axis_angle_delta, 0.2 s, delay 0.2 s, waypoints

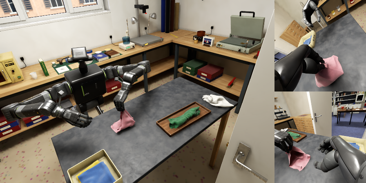R 509 -174 187, 0 72 -69, 97 16 17, 38, tips 15 20 124, 21 73 125, 4 73 125, -12 74 122, -27 75 109. L 497 44 131, 3 -10 -99, -32 94 -11, 0, tips 15 -38 125, 21 -53 126, 2 -49 126, -12 -47 122, -28 -49 109. Base. Camera 1303 -333 823, -70 47 -54, 59 80 -8

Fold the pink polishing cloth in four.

right position: 0.0 0.7 0.0; rotation: -0.97 0.25 0.02 0.5; gripper: 3.8; thumb: 0.0 0.0 0.0; index: 0.0 0.0 0.0; middle: 0.0 0.0 0.0; ring: 0.0 0.0 0.0; little: 0.0 0.0 0.0
left position: 1.4 0.6 5.9; rotation: -0.33 -0.18 0.93 16.6; thumb: 0.5 -4.0 -2.1; index: -0.2 2.4 -1.1; middle: 0.4 1.0 -0.5; little: 0.0 0.0 0.0
base: 0.0 0.0 0.0
